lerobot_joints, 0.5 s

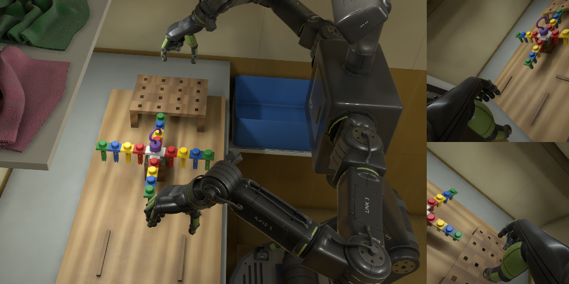R joints 98 61 -78 118 71 -85 57, 476 -235 265, 1 0 -100, 100 1 1, 47, tips 15 4 125, 15 89 125, 6 44 74, -10 40 66, -21 39 60. L joints 96 84 -82 113 93 -67 4, 437 354 231, 0 2 -100, -90 44 1, 66, tips 15 -6 124, 21 -87 125, 4 -87 125, -13 -87 121, -27 -87 110. Torso joints 432. Base. Camera 388 1103 1161, -2 -74 -67, -100 -3 6
{"right_j1.pos": 98.3, "right_j2.pos": 60.6, "right_j3.pos": -77.7, "right_j4.pos": 118.4, "right_j5.pos": 71.2, "right_j6.pos": -84.5, "right_j7.pos": 56.7, "right_grip.pos": 49, "right_thumb_x.pos": 15.2, "right_thumb_y.pos": 4.0, "right_thumb_z.pos": 124.7, "right_index_x.pos": 14.7, "right_index_y.pos": 89.3, "right_index_z.pos": 125.5, "right_middle_x.pos": 6.0, "right_middle_y.pos": 43.5, "right_middle_z.pos": 74.2, "right_ring_x.pos": -9.8, "right_ring_y.pos": 39.9, "right_ring_z.pos": 66.2, "right_little_x.pos": -21.5, "right_little_y.pos": 39.3, "right_little_z.pos": 60.0, "left_j1.pos": 96.2, "left_j2.pos": 84.4, "left_j3.pos": -81.6, "left_j4.pos": 113.3, "left_j5.pos": 93.1, "left_j6.pos": -66.6, "left_j7.pos": 3.8, "left_grip.pos": 69, "left_thumb_x.pos": 14.6, "left_thumb_y.pos": -6.5, "left_thumb_z.pos": 124.0, "left_index_x.pos": 21.4, "left_index_y.pos": -87.2, "left_index_z.pos": 125.2, "left_middle_x.pos": 3.8, "left_middle_y.pos": -87.4, "left_middle_z.pos": 124.9, "left_ring_x.pos": -12.9, "left_ring_y.pos": -86.7, "left_ring_z.pos": 121.5, "left_little_x.pos": -26.9, "left_little_y.pos": -87.0, "left_little_z.pos": 109.8, "t1.pos": 432.2, "forward.pos": 0.0, "left.pos": 0.0, "turn_left.pos": 0.0}

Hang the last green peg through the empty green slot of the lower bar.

{"done": true}
